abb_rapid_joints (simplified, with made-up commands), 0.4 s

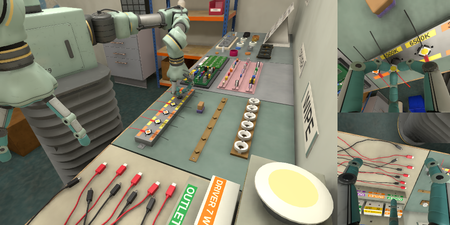R joints 100 34 -79 111 -121 128 125, 433 -132 224, 0 0 -100, 0 100 0, 142, tips 0 -82 147, 71 41 147, -71 41 147. L joints 84 84 -96 137 -137 109 -51, 288 401 47, -5 13 -99, 33 -94 -13, 17, tips 0 17 133, 15 -8 132, -13 -8 133. Torso joints 310. Base. Camera 837 -156 470, -62 55 -56, 69 72 -6
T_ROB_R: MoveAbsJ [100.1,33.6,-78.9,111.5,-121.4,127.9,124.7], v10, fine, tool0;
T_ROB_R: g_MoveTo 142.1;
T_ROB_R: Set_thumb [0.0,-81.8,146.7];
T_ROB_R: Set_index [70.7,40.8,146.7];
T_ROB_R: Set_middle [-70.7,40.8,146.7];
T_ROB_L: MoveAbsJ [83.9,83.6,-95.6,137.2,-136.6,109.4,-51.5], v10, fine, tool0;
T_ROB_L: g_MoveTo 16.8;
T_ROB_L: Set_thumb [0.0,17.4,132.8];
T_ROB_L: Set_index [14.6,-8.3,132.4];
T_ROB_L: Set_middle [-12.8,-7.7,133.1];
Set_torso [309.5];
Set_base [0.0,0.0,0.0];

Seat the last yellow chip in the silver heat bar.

T_ROB_L: MoveAbsJ [82.3,83.3,-96.3,137.1,-137.3,107.5,-50.2], v30, fine, tool0;
T_ROB_L: g_MoveTo 1.9;
T_ROB_L: Set_thumb [0.0,15.8,132.0];
T_ROB_L: Set_index [12.7,-6.8,131.2];
T_ROB_L: Set_middle [-10.6,-6.1,131.8];
Set_base [0.0,0.1,0.0];
